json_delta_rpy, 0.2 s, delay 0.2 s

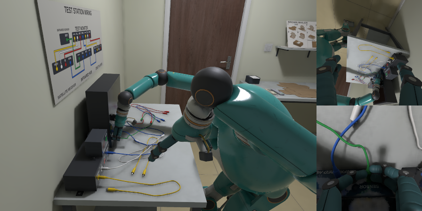R 622 -96 34, 22 0 -98, -3 100 -1, 4, tips 0 -13 130, 12 8 130, -12 10 132. L 350 386 298, 12 -41 -90, 96 26 1, 126, tips 0 75 145, 12 -74 147, -12 -74 147. Base. Camera 418 820 613, -1 -92 -38, -100 0 4

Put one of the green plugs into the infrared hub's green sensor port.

{"right": {"grip": 0.09, "thumb": {"thumb_x": 0.0, "thumb_y": -2.4, "thumb_z": 0.0}, "index": {"index_x": 0.0, "index_y": 4.0, "index_z": 0.1}, "middle": {"middle_x": 0.0, "middle_y": 4.1, "middle_z": 0.2}}, "base": {"forward": -0.3, "left": 0.0, "turn_left": 0.0}}
